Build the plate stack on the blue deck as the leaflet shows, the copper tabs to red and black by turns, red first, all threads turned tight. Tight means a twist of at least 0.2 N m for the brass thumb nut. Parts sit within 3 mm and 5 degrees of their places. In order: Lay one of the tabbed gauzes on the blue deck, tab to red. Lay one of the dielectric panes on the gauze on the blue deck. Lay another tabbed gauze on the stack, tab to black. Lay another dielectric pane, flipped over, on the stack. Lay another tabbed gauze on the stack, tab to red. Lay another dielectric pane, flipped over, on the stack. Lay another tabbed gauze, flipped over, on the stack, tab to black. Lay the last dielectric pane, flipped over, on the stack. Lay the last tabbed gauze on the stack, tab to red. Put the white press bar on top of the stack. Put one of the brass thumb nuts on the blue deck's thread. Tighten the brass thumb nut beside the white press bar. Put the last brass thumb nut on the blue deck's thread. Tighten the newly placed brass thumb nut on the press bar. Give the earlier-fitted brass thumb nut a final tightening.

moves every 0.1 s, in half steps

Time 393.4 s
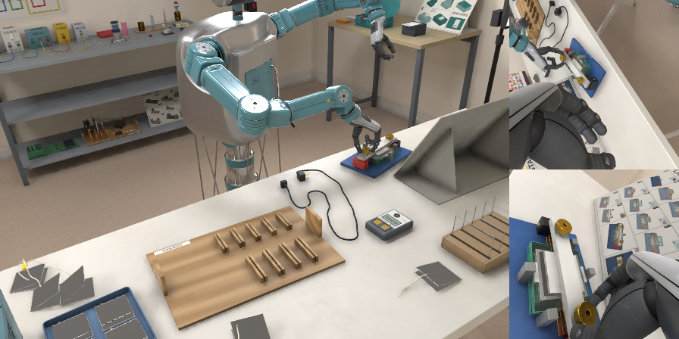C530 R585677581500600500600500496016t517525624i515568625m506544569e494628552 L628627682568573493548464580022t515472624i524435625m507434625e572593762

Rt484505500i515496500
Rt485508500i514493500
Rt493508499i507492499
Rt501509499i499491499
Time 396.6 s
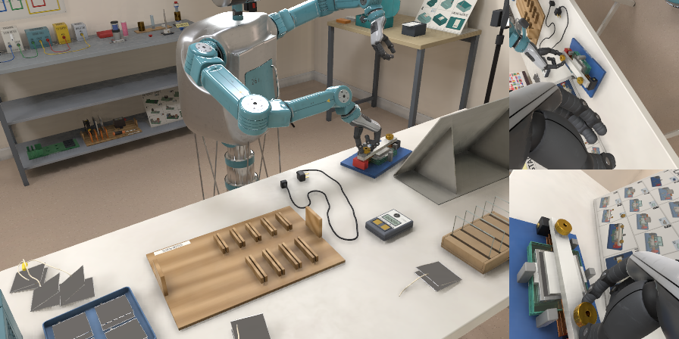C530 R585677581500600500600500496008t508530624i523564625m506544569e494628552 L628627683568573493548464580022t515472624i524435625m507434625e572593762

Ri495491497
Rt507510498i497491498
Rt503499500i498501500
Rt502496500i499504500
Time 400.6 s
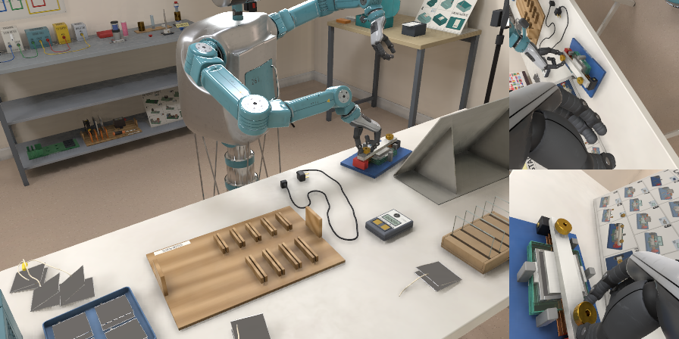C530 R585677581500600500600500496010t512529624i519565625m506544569e494628552 L628627682568573493548464580022t515472624i524435625m507434625e572593762

Rt507510497
Rt503499500i498502500
Rt502496500i499505500
Rt500496500i500504500
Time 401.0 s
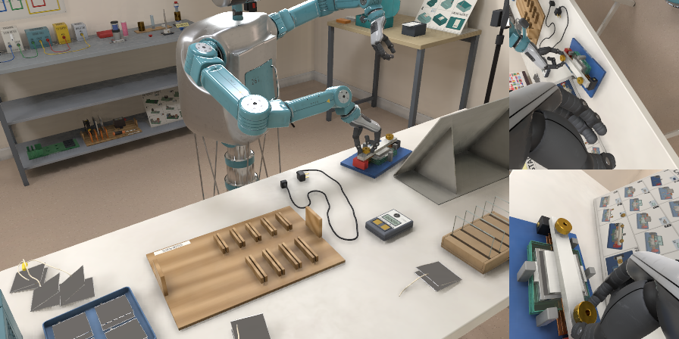C530 R585677581500600500600500496014t517527624i515567625m506544569e494628552 L628627682568573493548464580022t515472624i524435625m507434625e572593762

Rt494498500i506502500
Rt487502500i512498500
Rt483506500i515494500
Rt488508500i511492500
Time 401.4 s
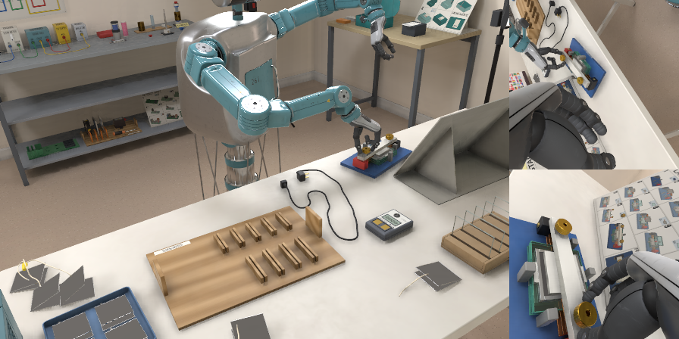C530 R585677581500600500600500496015t508526624i524568625m506544569e494628552 L628627682568573493548464580022t515472624i524435625m507434625e572593762

Rt496509499i504492499
Rt504510499i497491498
Rt507510499i494490498
Rt508505500i495492498
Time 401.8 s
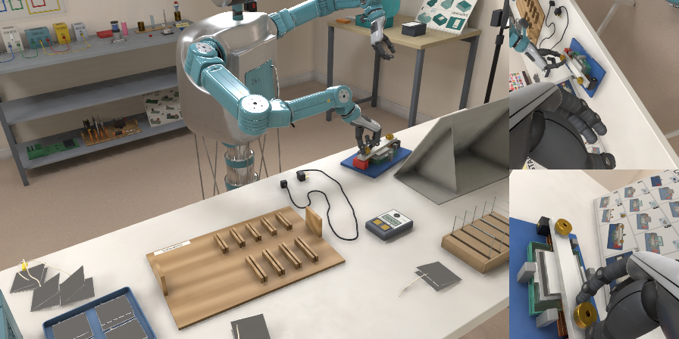C530 R585677581500600500600500496002t502535624i530560625m506544569e494628552 L628627683568573493548464580022t515472624i524435625m507434625e572593762

Ri495493498
Rt509504499i495494497
Rt509504498i493494497
Rt511505498i493494497
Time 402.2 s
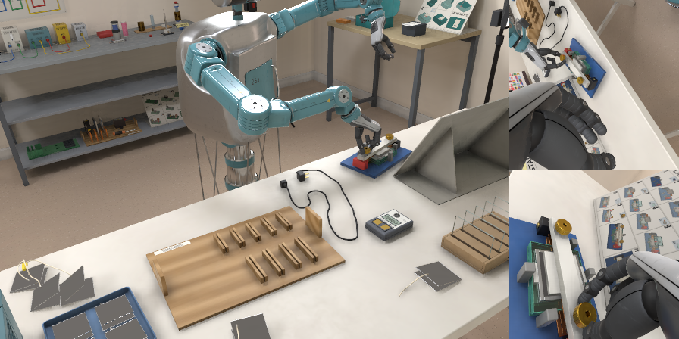C530 R585677581500600500600500496005t505533624i527562625m506544569e494628552 L628627682568573493548464580022t515472624i524435625m507434625e572593762

Rt511506498i493493497
Rt510507497i493492497
Rt510508497i494492497
hold
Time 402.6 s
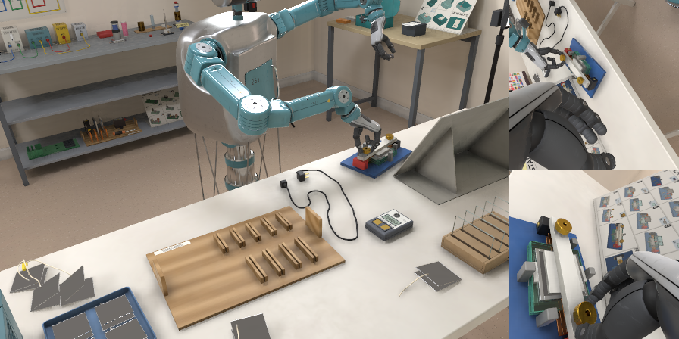C530 R585677581500600500600500496011t513529624i517565625m506544569e494628552 L628627682568573493548464580022t515472624i524435625m507434625e572593762

Rt504500500i498501500
Rt502497500i498504500
Rt501496500i499504500
Rt497497500i503503500
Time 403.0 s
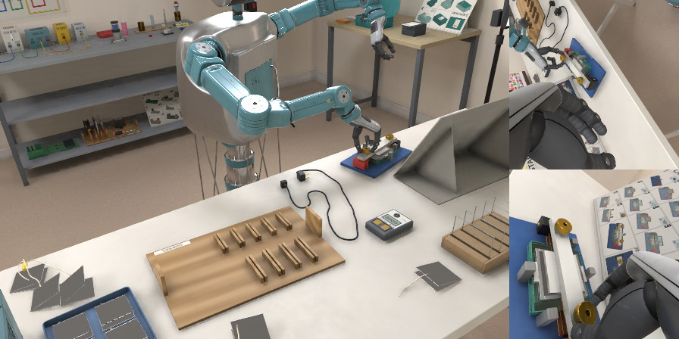C530 R585677581500600500600500496015t517526624i515568625m506544569e494628552 L628627682568573493548464580022t515472624i524435625m507434625e572593762

Rt490500500i510500500
Rt485505500i515495500
Rt485508500i514493500
Rt492509500i507492500
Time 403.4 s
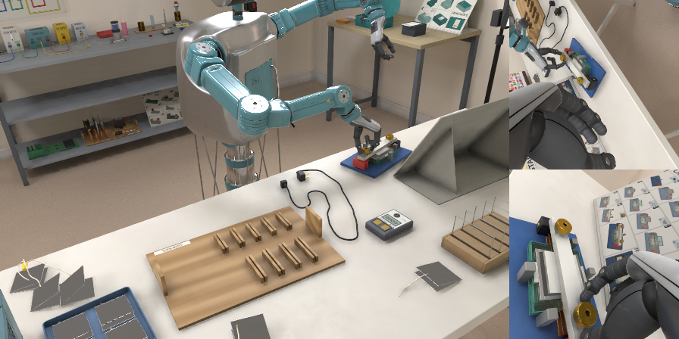C530 R585677581500600500600500496011t503528624i530565625m506544569e494628552 L628627682568573493548464580022t515472624i524435625m507434625e572593762

Rt501509499i499491499
Rt507510499i494490498
Rt509506500
Rt508505500i495493498
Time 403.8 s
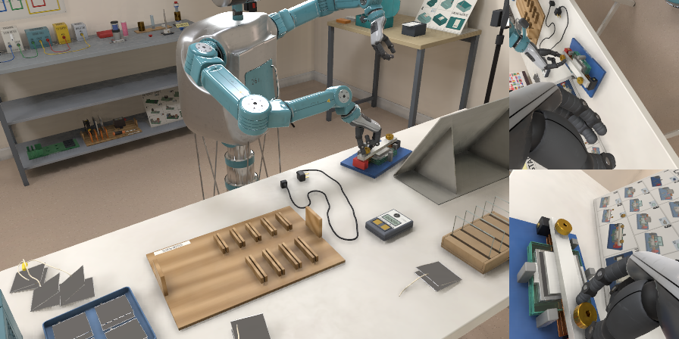C530 R585677581500600500600500496002t502535624i530560625m506544569e494628552 L628627683568573493548464580022t515472624i524435625m507434625e572593762

Rt508504499i495493497
Rt509505498i494494497
Rt509505498i493494497
Rt510506498i492494497
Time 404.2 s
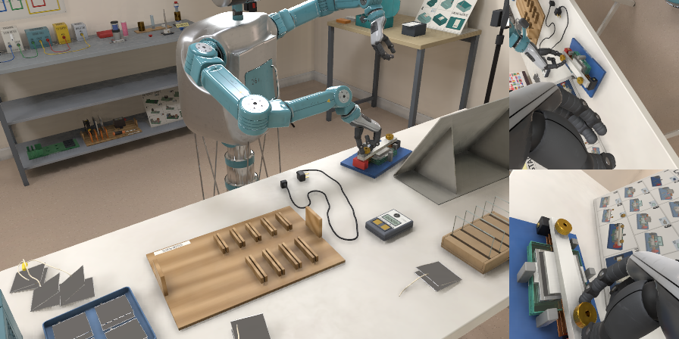C530 R585677581500600500600500496007t506532624i525563625m506544569e494628552 L628627682568573493548464580022t515472624i524435625m507434625e572593762

Rt511507498i493493497
Rt510508497i494492497
R500500500t509509497
Rt505500500i497500500
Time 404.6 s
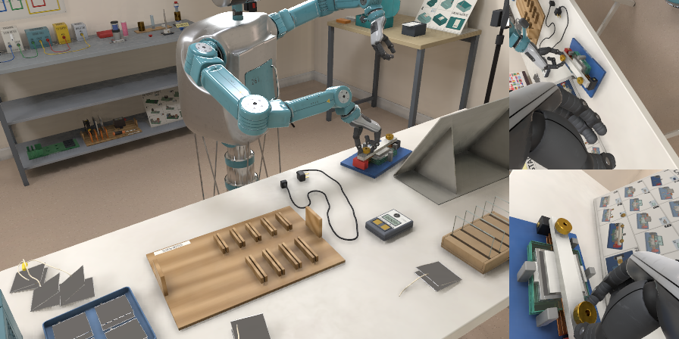C530 R585677581500600500600500496011t515529624i517565625m506544569e494629552 L628627682568573493548464580022t515472624i524435625m507434625e572593762

Rt503498500i498502500
Rt502496500i498504500
Rt499497499i501503499
Rt492499500i507502500
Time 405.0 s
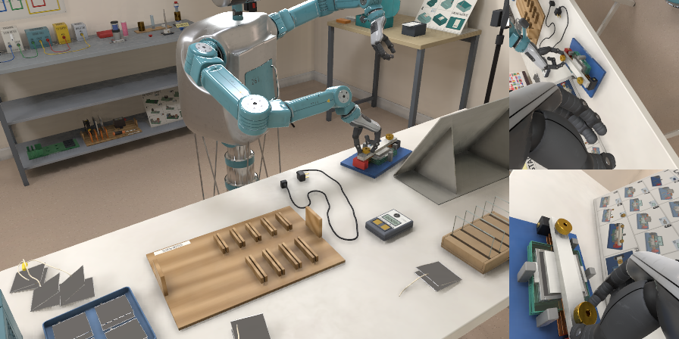C530 R585677581500600500600500496016t517525624i515568625m506544569e494628552 L628627683568573493548464580022t515472624i524435625m507434625e572593762

Rt486503500i514497500
Rt484507500i515494500
Rt490508500i510492500
Rt498509499i502492499
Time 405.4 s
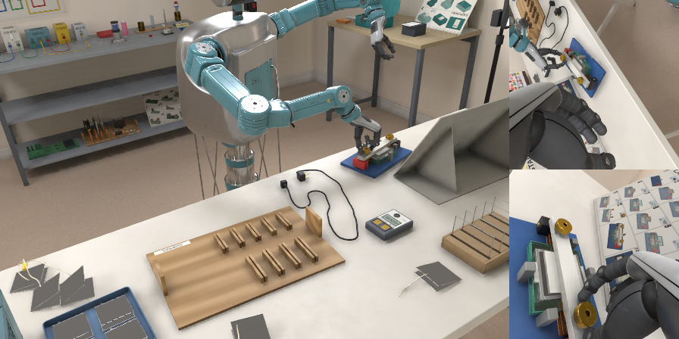C530 R585677581500600500600500496009t500530624i531563625m506544569e494628552 L628627682568573493548464580022t515472624i524435625m507434625e572593762

Rt505510499i496490498
Rt508510499i494490498
Rt508505500i495493498
Ri495493498
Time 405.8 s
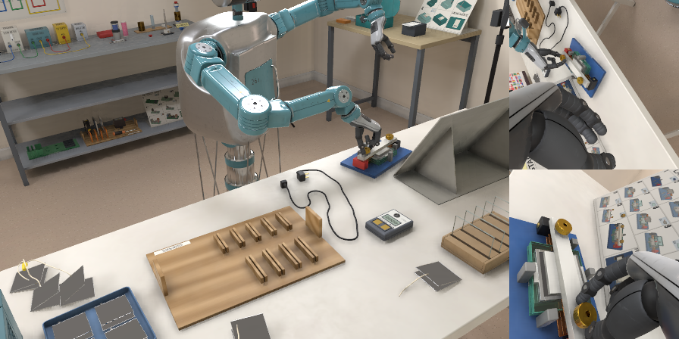C530 R585677581500600500600500496002t502535624i530560625m506544569e494628552 L628627683568573493548464580022t515472624i524435625m507434625e572593762

Rt509504499i494494497
Rt509504498i493494497
Rt511505498i493494497
Rt511506498i493493497
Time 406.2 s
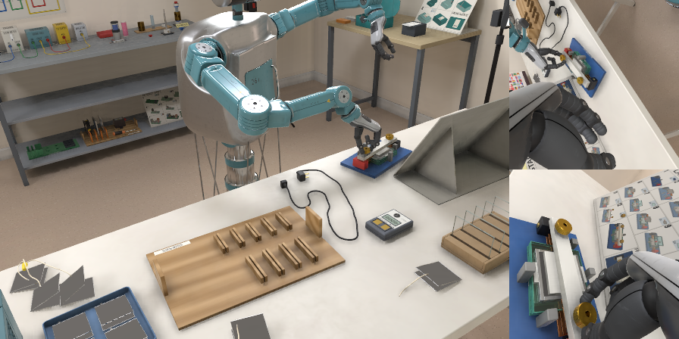C530 R585677581500600500600500496007t507531624i524563625m506544569e494628552 L628627682568573493548464580022t515472624i524435625m507434625e572593762

Rt511507497i493492497
Rt510509497i494491497
hold
Rt503499500i498501500
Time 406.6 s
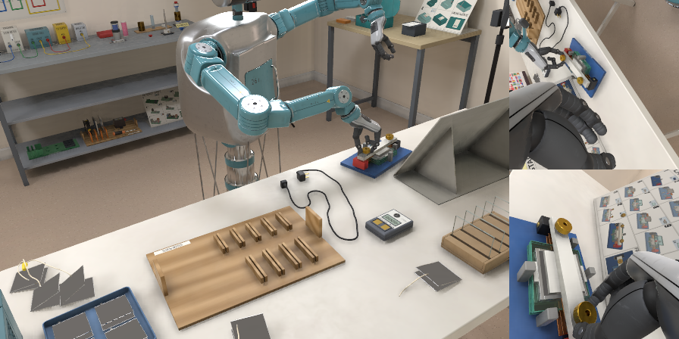C530 R585677581500600500600500496011t516528624i515564625m506544569e494629552 L628627682568573493548464580022t515472624i524435625m507434625e572593762

Rt502497500i499504500
Rt501496500i500504500
Rt495498500i504503500
Rt488501500i511499500
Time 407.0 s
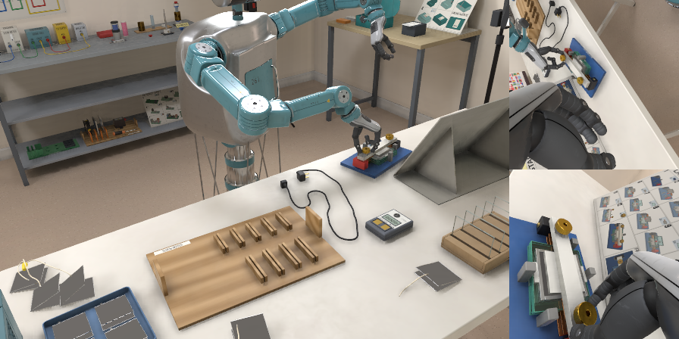C530 R585677581500600500600500496017t516525624i516569625m506544569e494629552 L628627683568573493548464580022t515472624i524435625m507434625e572593762

Rt484505500i515495500
Rt486507500i513493500
Rt494509499i505492499
Rt502510499i498491498
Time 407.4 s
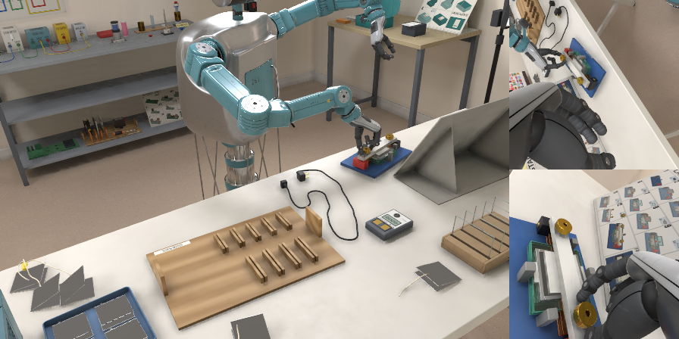C530 R585677581500600500600500496007t499531624i532562625m506544569e494628552 L628627682568573493548464580022t515472624i524435625m507434625e572593762

Rt507511499i494490498
Rt509506500
Ri495493498
Rt509504499
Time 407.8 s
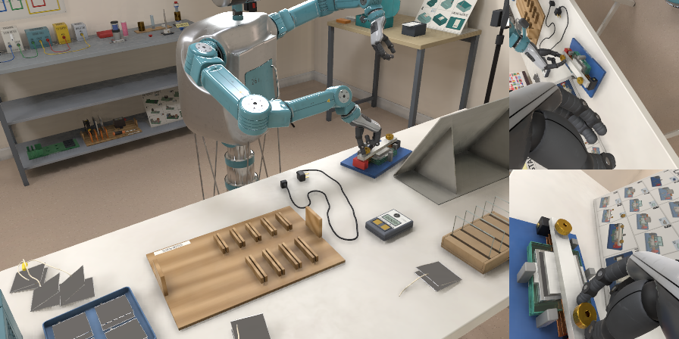C530 R585677581500600500600500496002t503535624i529560625m506544569e494628552 L628627682568573493548464580022t515472624i524435625m507434625e572593762

Rt509504498i494494497
Rt510504498i493494497
Rt511505498i492494497
Rt511507498i493493497
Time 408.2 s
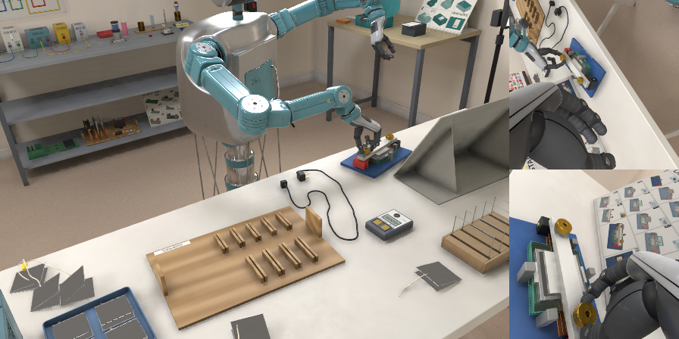C530 R585677581500600500600500496008t508530624i523564625m506544569e494628552 L628627682568573493548464580022t515472624i524435625m507434625e572593762

Rt510508498i494492498
Rt509509498
Rt505500500i497500500
Rt503497499i498503499
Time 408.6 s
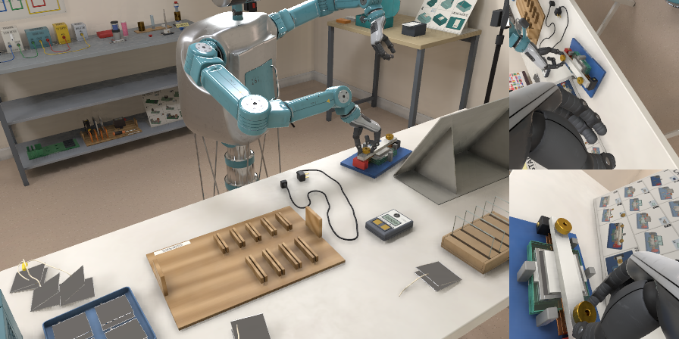C530 R585677581500600500600500496012t516528624i516565625m506544569e494628552 L627627682568573493548464580022t515472624i524435625m507434625e572593762

Rt502496499i499504499
Rt498497500i502503500
Rt491499500i509501500
R500502500t485504500i514496500
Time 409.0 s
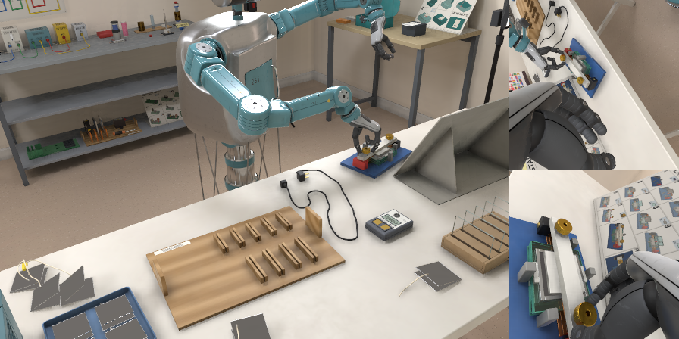C530 R585677581500600500600500496017t514524624i518569625m506544569e494629552 L628627683568573493548464580022t515472624i524435625m507434625e572593762

Rt484508500i514493500
R500500500t491509500i508492500
Rt499509499i500492499
Rt506510499i495490498
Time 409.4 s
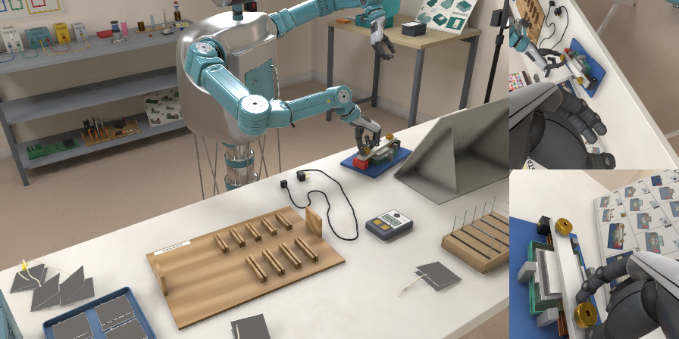C530 R585677581500600500600500496006t500532624i532562625m506544569e494629552 L628627682568573493548464580022t515472624i524435625m507434625e572593762

Rt507509499i494490498
Rt508505500i495493498
hold
Rt509504499i494494497
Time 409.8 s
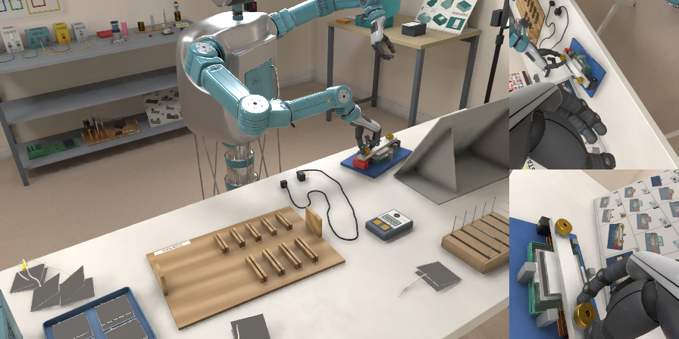C530 R585677581500600500600500496003t503535624i529561625m506544569e494629552 L628627682568573493548464580022t515472624i524435625m507434625e572593762

Rt510504498i493494497
Rt511505498i493494497
Rt511506498i493493497
Rt511508497i494492497
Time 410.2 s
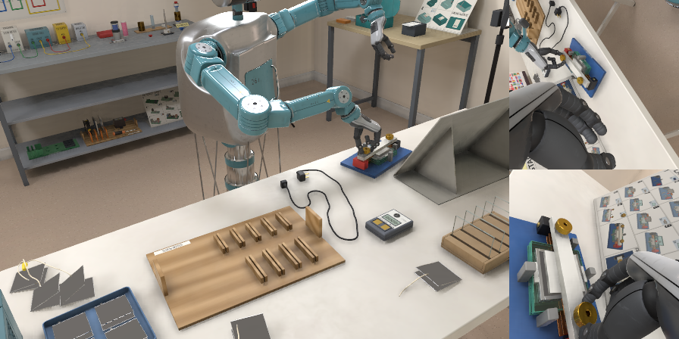C530 R585677581500600500600500496009t508531624i522564625m506544569e494629552 L628627682568573493548464580022t515472624i524435625m507434625e572593762

Rt509509497i495491497
Rt508510497
Rt503499500i498501500
Rt502496500i499504500
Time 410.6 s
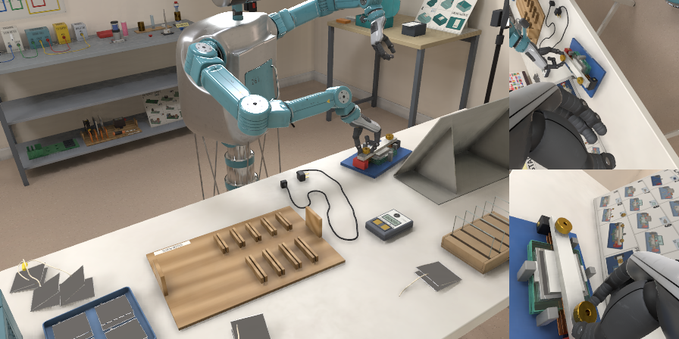C530 R585677581500600500600500496012t517528624i515565625m506544569e494629552 L628627682568573493548464580022t515472624i524435625m507434625e572593762

Rt500496500i500504500
Rt494498500i506502500
Rt487502500i512499500
Rt484506500i515494500
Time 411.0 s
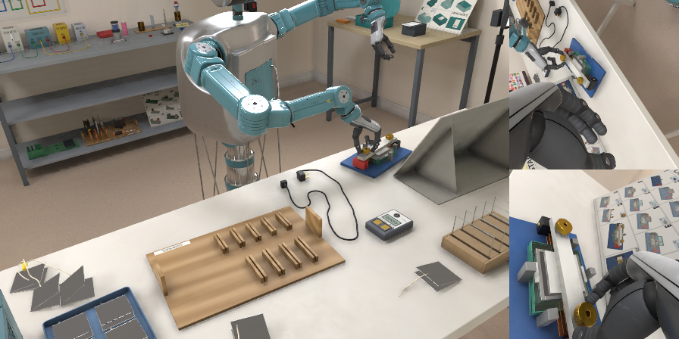C530 R585677581500600500600500496017t514525624i518569625m506544569e494629552 L628627683568573493548464580022t515472624i524435625m507434625e572593762

Rt488508500i511493500
Rt496509499i504492499
Rt504510499i497491498
Rt507510499i494490498
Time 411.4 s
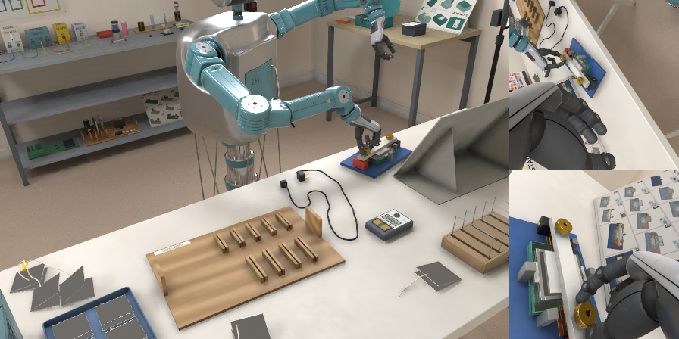C530 R585677581500600500600500496002t501535624i531560625m506544569e494629552 L628627682568573493548464580022t515472624i524435625m507434625e572593762

Rt508505500
Ri495493498
Rt509504499i495494497
Rt510505498i494494497
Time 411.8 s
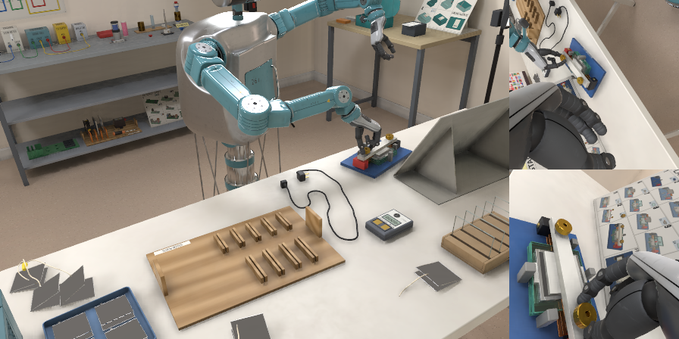C530 R585677581500600500600500496003t503534624i528560625m506544569e494629552 L628627682568573493548464580022t515472624i524435625m507434625e572593762

Rt510505498i493494497
Rt511506498i493493497
Rt511507497i493492497
Rt510508497i494491497
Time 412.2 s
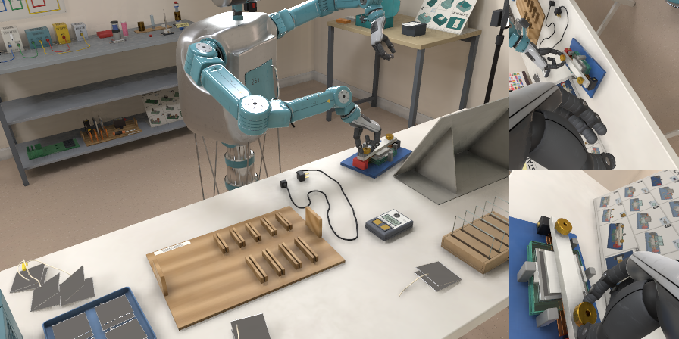C530 R585677581500600500600500496010t511529624i520564625m506544569e494629552 L628627682568573493548464580022t515472624i524435625m507434625e572593762

hold
Rt504500500i498501500
Rt502497500i499504500
Rt501496500i499505500
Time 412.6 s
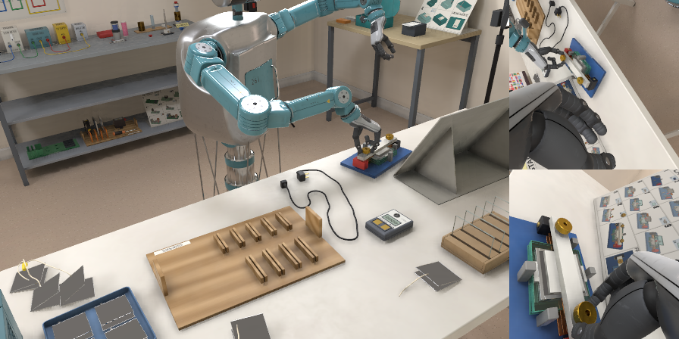C530 R585677581500600500600500496013t516527624i515566625m506544569e494629552 L628627682568573493548464580022t515472624i524435625m507434625e572593762

Rt497497500i503503500
Rt490500500i510500500
Rt485505500i515495500
Rt485508500i514493500
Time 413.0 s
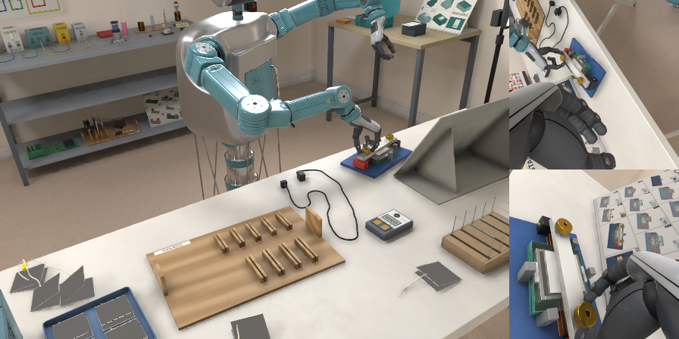C530 R585677581500600500600500496017t511525624i522569625m506544569e494629552 L628627682568573493548464580022t515472624i524435625m507434625e572593762

Rt492509499i507492499
Rt501509499i499491499
Rt507510499i494490498
Rt509506500
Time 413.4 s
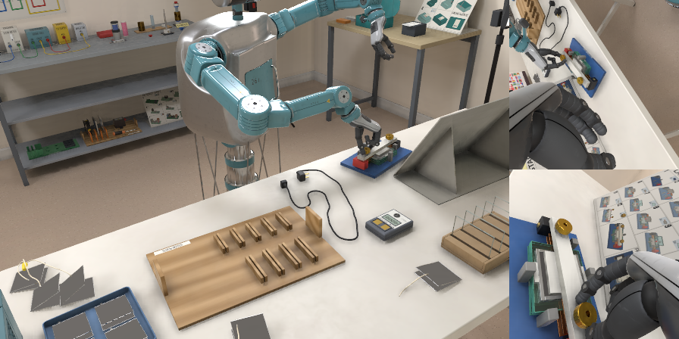C530 R585677581500600500600500496002t502535624i530559625m506544569e494629552 L628627683568573493548464580022t515472624i524435625m507434625e572593762

Ri495493498
Ri495494498
Rt508505498i494494497
Rt510505498i493494497
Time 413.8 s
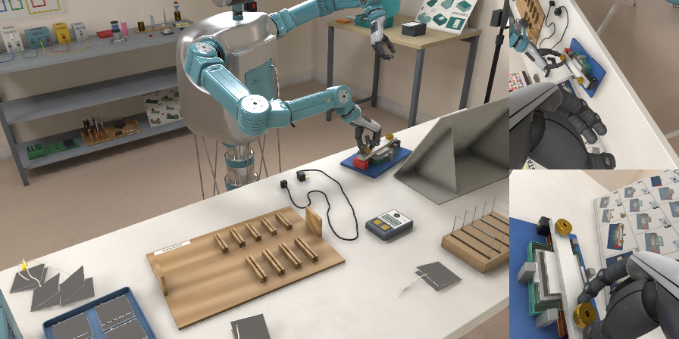C530 R585677581500600500600500496005t504533624i527561625m506544569e494629552 L628627683568573493548464580022t515472624i524435625m507434625e572593762

Rt511505498i493494497
Rt511506498i493493497
Rt510508497i494492497
Rt509509497i496491497
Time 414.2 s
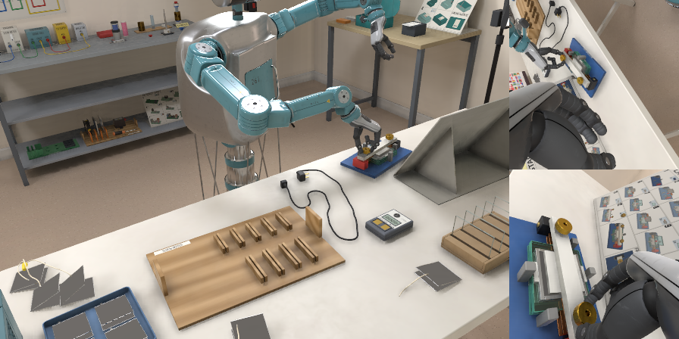C530 R585677581500600500600500496011t513529624i519565625m506544569e494629552 L628627682568573493548464580022t515472624i524435625m507434625e572593762

Rt505500500i497500500
Rt503498500i498502500
Rt502496500i498504500
Rt499497500i501503500
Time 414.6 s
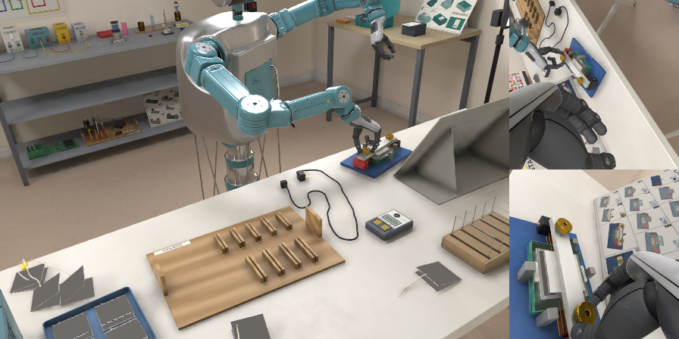C530 R585677581500600500600500496014t517526624i515567625m506544569e494629552 L628627682568573493548464580022t515472624i524435625m507434625e572593762

Rt492499500i507502500
R500502500t485503500i513497500
Rt484507500i515494500
Rt490508499i510492499
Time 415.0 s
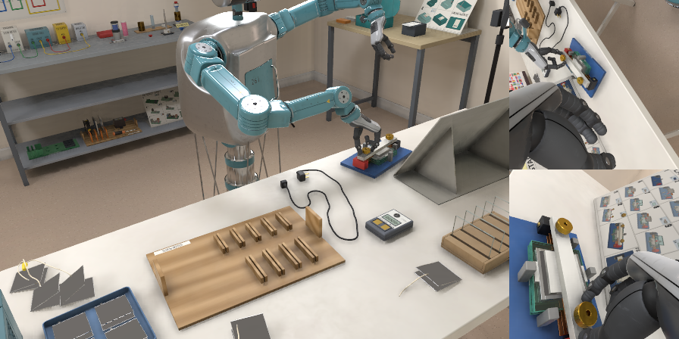C530 R585677581500600500600500496013t504527624i528566625m506544569e494629552 L628627682568573493548464580022t515472624i524435625m507434625e572593762

Rt498509499i502492499
Rt505510499i496491498
Rt508510499i494490498
Rt508505500i495493498
